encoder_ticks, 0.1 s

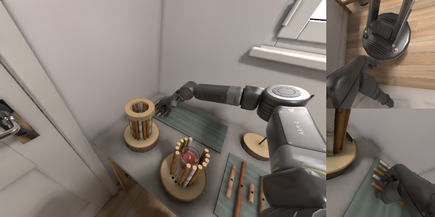R joints 109 55 -113 90 96 -38 0, 596 -275 806, 0 0 -100, 85 53 0, 6, tips 15 32 124, 16 62 125, 6 43 74, -10 41 66, -21 39 60. L joints 12 62 -43 137 51 -85 -54, 220 262 639, 16 45 -88, 38 79 48, 96, tips 15 12 123, 21 -106 124, 4 -106 125, -13 -107 122, -28 -104 102. Torso joints 181. Base. Head -24 32. Camera 158 -37 1271, 68 -35 -65, -40 -91 7
3294,2679,757,3068,3140,1619,2047,6,15,32,124,16,62,125,6,43,74,-10,41,66,-21,39,60,2184,2751,1560,3612,2623,1080,1431,96,15,12,123,21,-106,124,4,-106,125,-13,-107,122,-28,-104,102,181,0,0,2048,1772,2412

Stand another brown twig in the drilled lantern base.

3293,2678,758,3066,3141,1618,2045,0,15,37,124,16,58,125,6,44,73,-10,41,66,-21,39,60,2184,2751,1560,3612,2623,1080,1431,96,15,12,123,21,-106,124,4,-106,125,-13,-107,122,-28,-104,102,181,0,0,2048,1772,2412
